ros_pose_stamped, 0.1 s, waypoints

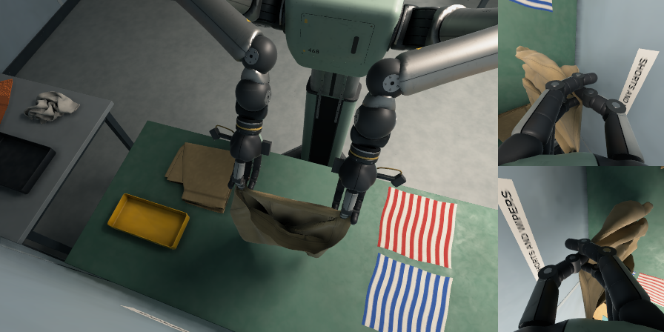R 627 -106 550, 58 0 -81, -81 -1 -58, 0, tips 0 2 141, 23 -13 140, 0 17 149, -23 5 145. L 622 148 548, 57 0 -82, 82 1 57, 0, tips 0 -1 140, 23 14 139, 0 -14 150, -23 -6 144. Base. Camera 911 98 1280, -41 -25 -88, -35 93 -10
right_pose: {position: {x: 0.6273, y: -0.1057, z: 0.5501}, orientation: {x: -0.676, y: 0.670, z: -0.217, w: 0.216}}
right_gripper: {position: 0.0000}
right_thumb: {thumb_x: 0.0000, thumb_y: 0.0024, thumb_z: 0.1408}
right_index: {index_x: 0.0230, index_y: -0.0130, index_z: 0.1398}
right_middle: {middle_x: 0.0000, middle_y: 0.0170, middle_z: 0.1485}
right_ring: {ring_x: -0.0230, ring_y: 0.0048, ring_z: 0.1446}
left_pose: {position: {x: 0.6223, y: 0.1479, z: 0.5479}, orientation: {x: 0.671, y: 0.677, z: 0.213, w: 0.213}}
left_gripper: {position: 0.0000}
left_thumb: {thumb_x: 0.0000, thumb_y: -0.0009, thumb_z: 0.1401}
left_index: {index_x: 0.0230, index_y: 0.0136, index_z: 0.1391}
left_middle: {middle_x: 0.0000, middle_y: -0.0141, middle_z: 0.1503}
left_ring: {ring_x: -0.0230, ring_y: -0.0059, ring_z: 0.1437}
base: {forward: 0.0000, left: 0.0000, turn_left: 0.000}

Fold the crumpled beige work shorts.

right_pose: {position: {x: 0.6905, y: -0.1035, z: 0.5501}, orientation: {x: -0.668, y: 0.664, z: -0.239, w: 0.236}}
right_gripper: {position: 0.0005}
right_thumb: {thumb_x: 0.0000, thumb_y: 0.0189, thumb_z: 0.1296}
right_index: {index_x: 0.0230, index_y: -0.0122, index_z: 0.1398}
right_middle: {middle_x: 0.0000, middle_y: -0.0054, middle_z: 0.1396}
right_ring: {ring_x: -0.0230, ring_y: -0.0042, ring_z: 0.1407}
left_pose: {position: {x: 0.6914, y: 0.1630, z: 0.5479}, orientation: {x: 0.664, y: 0.670, z: 0.234, w: 0.234}}
left_thumb: {thumb_x: 0.0000, thumb_y: -0.0162, thumb_z: 0.1299}
left_index: {index_x: 0.0230, index_y: 0.0137, index_z: 0.1401}
left_middle: {middle_x: 0.0000, middle_y: 0.0119, middle_z: 0.1382}
left_ring: {ring_x: -0.0230, ring_y: 0.0003, ring_z: 0.1412}
base: {forward: -0.0006, left: 0.0000, turn_left: 0.000}
